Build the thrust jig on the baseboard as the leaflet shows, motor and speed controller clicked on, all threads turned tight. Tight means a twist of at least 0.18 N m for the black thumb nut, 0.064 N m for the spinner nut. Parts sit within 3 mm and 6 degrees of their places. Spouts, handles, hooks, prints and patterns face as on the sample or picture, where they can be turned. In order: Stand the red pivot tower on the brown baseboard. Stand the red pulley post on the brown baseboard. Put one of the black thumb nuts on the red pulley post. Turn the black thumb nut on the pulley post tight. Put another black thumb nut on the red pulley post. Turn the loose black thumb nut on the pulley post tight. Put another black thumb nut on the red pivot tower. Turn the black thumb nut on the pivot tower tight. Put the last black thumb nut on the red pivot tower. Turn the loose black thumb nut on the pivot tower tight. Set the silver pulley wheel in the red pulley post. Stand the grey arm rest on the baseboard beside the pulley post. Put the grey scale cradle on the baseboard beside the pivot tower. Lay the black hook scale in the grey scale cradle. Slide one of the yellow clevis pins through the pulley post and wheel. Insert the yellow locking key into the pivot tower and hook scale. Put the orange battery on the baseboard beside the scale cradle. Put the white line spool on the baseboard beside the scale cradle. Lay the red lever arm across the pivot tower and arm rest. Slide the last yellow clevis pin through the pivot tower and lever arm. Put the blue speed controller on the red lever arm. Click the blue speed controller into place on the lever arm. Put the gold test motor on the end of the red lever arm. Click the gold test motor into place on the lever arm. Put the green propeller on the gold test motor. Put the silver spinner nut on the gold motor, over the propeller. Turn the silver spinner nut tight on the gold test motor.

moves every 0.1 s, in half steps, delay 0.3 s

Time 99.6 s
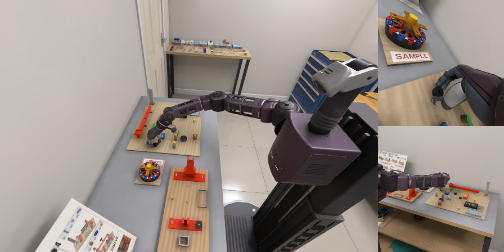C542 R460686417500600500411500455020t513522604i520554605m505555605r492534552l482533547e543623437

R504482491500498500500r500500498
R507466478500494500500r500501498l500500498
R517454452500486500500t500510498l500501498e502468510
R527450427500480500500e502466510
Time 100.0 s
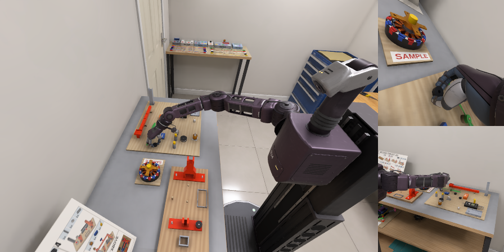C542 R460685417500600500411500455020t513522604i520554605m505554605r492533549l482534545e543623437

R535448409502476500500r499501499e502464508
R538452404501474498500t500512497i500495499m499494498e499472502
R540452403500470498500r500501499e493474498
R544454402500468498500r500501499e492474494
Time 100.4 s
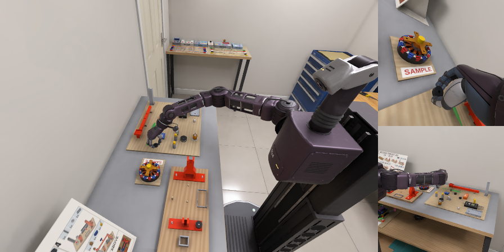C542 R463677407500600500416500446020t513522604i520554605m506554605r492534548l482535543e544618439

R547458401500470498500m500493498
R547462400500470500500
R546470398500468500500
R544476396498468500500
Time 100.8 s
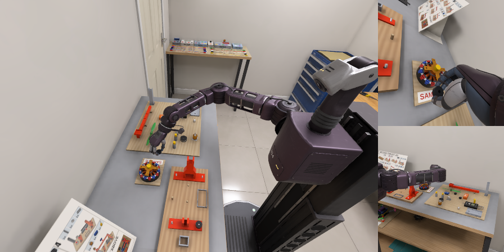C542 R471668388501600501428501431019t512522604i521553605m505554605r492536547l482535543e543612439

R544484394498468499500e474490461
R541490393500470498500
R539496391500470500500
R536504388500470500500
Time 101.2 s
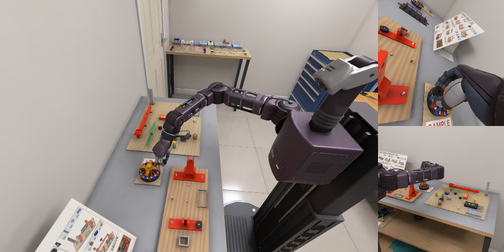C542 R480662368500600500444500417019t512522604i521553605m505554605r492536547l482535543e539610434

R530512389498472500500
R526518390498474500500
R522526389498474500500e474520414
R518530390500476502500
